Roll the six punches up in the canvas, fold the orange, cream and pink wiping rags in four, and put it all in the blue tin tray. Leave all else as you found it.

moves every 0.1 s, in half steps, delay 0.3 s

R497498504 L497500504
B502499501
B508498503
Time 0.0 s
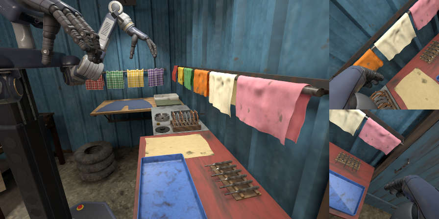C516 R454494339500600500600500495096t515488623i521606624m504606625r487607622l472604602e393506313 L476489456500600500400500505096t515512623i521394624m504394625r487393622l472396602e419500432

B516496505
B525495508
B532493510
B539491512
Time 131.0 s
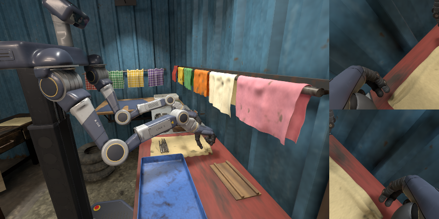C516 R549600430517598507592481535040t515519624i524574625m507575625r490540566l479539559e453574375 L543600484519598497403519512040t515481624i524426626m507425625r490460566l479461559e436575471

Rt500499500 L494494501
R498496500
hold
hold
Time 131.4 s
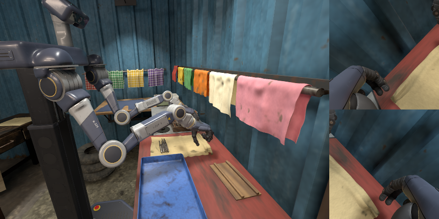C516 R546596429516598507591482537045t515517624i524577625m507577625r490540566l479539559e452575374 L539596485517598498402517514045t515483624i524423626m507423625r490460566l479461559e436575471

Lt500501500i499498500m500501500
Lt500507501i498491501m499509497
Lt500517501i495481501m498526480
Lt501524500i495477499m499532460
Lt501522498i494481497m501521460
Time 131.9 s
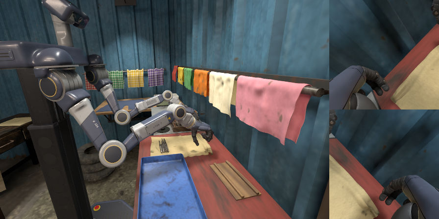C516 R546596429516598507591483537045t515517624i524577625m507577625r490540566l479539559e452574374 L539596485517599498402517514046t515483624i523422626m507423625r490460566l479461559e436575471

Lm501507471
Li497496498
Lm500501494
hold
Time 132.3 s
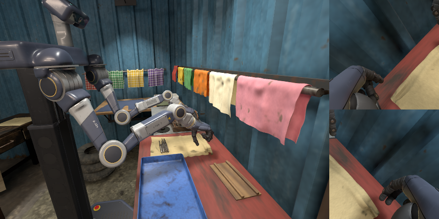C516 R546596429516598507591483537045t515517624i524577625m507577625r490540566l479539559e452574374 L539596485517599498402517514068t515509624i517396625m506456584r490460566l479461559e436575471

Rt500499500i500502500m500499500 Li500497499
Rt500493501i498509502m499491497
Rt500483501i495519501m498474480
Rt501476499i495523499m499468460
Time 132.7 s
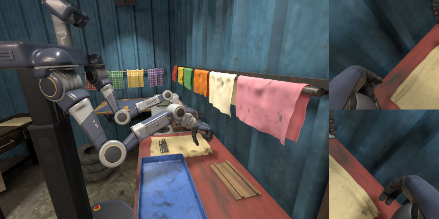C516 R546596429516598507591483537045t515517624i524577625m507577625r490540566l479539559e452574374 L539596485517599498402517514069t515512623i515398625m506456575r490460566l479461559e436575471

Rt501478498i494519497m501479460
Rm501493471
hold
Rm500499494
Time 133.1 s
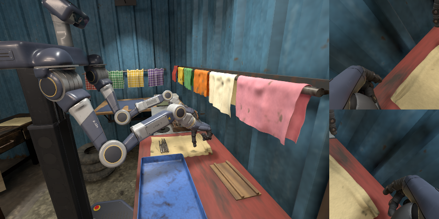C516 R546596429516598507591483537060t515497625i519599626m505547596r490540566l479539559e452574374 L539596485517599498402517514071t515512623i515395624m506457575r490460566l479461559e436575471

hold
hold
R494498501500498500500 L492498500500502500500i500499500
R487498502500494500500t499503501i499499501 L486496499500506500500t500497501i500502501
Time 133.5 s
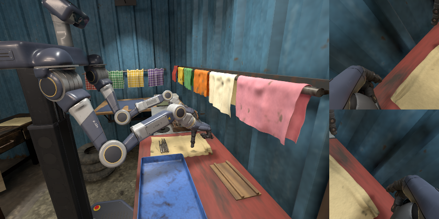C516 R546596429516598507591483537071t515488623i516604624m506544575r490540566l479539559e452574374 L539596485517599498402517514071t515512623i515395624m506457575r490460566l479461559e436575471

R477496502500490500500 L476496499500512500500t500492502i500509502m500500499r500500499
R467496501498484502500t500505501i500496501 L467496500500518500500t500498501i500503501r501500500
R459496500498480502500t500507502i500493502m500500499e487506483 L459496500502522502500t500497501i500501500
R455496501500478502500t500514502i500486503m500500497r500501498l500500498 L455496499502524502500t500490502i500506501m500500498r500500498l500500499
